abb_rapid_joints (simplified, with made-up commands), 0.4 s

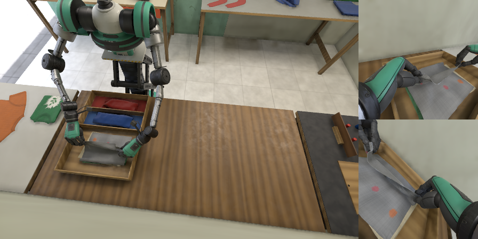R joints 47 34 -60 83 19 -36 42, 630 -106 75, 33 10 -94, 90 28 34, 0, tips 16 44 124, 23 52 126, 6 47 126, -13 47 122, -28 49 109. L joints 46 18 -26 42 98 -50 -30, 646 119 75, -4 -75 -66, -95 23 -21, 0, tips 13 -44 125, 21 -53 126, 9 -53 128, -12 -47 122, -27 -49 110. Torso joints 318. Base. Camera 890 482 962, -48 -5 -88, -11 99 1
T_ROB_R: MoveAbsJ [46.8,33.9,-59.8,83.2,19.3,-35.9,41.7], v10, fine, tool0;
T_ROB_R: g_MoveTo 0.0;
T_ROB_R: Set_thumb [16.3,43.6,124.3];
T_ROB_R: Set_index [23.1,52.3,126.2];
T_ROB_R: Set_middle [5.6,47.3,125.6];
T_ROB_R: Set_ring [-12.8,47.3,121.5];
T_ROB_R: Set_little [-27.5,48.7,109.2];
T_ROB_L: MoveAbsJ [46.3,18.2,-26.3,42.3,97.9,-50.0,-30.4], v10, fine, tool0;
T_ROB_L: g_MoveTo 0.0;
T_ROB_L: Set_thumb [13.1,-43.5,125.2];
T_ROB_L: Set_index [21.4,-53.2,126.5];
T_ROB_L: Set_middle [8.7,-52.6,127.7];
T_ROB_L: Set_ring [-12.1,-46.8,121.9];
T_ROB_L: Set_little [-27.1,-49.5,109.6];
Set_torso [317.5];
Set_base [0.0,0.0,0.0];

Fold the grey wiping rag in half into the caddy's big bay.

T_ROB_R: MoveAbsJ [46.0,34.6,-59.8,84.4,19.6,-35.7,41.7], v20, fine, tool0;
T_ROB_R: Set_thumb [19.3,75.0,107.8];
T_ROB_R: Set_index [18.8,32.7,117.0];
T_ROB_R: Set_middle [4.9,37.8,120.2];
T_ROB_R: Set_ring [-12.8,47.2,121.5];
T_ROB_R: Set_little [-27.0,49.3,109.1];
T_ROB_L: MoveAbsJ [47.2,18.2,-26.7,41.3,97.9,-52.5,-31.8], v20, fine, tool0;
T_ROB_L: Set_thumb [19.1,-80.2,107.2];
T_ROB_L: Set_index [19.1,-31.6,116.1];
T_ROB_L: Set_middle [4.7,-37.9,119.7];
T_ROB_L: Set_ring [-12.1,-47.3,121.9];
Set_base [0.0,0.1,0.0];
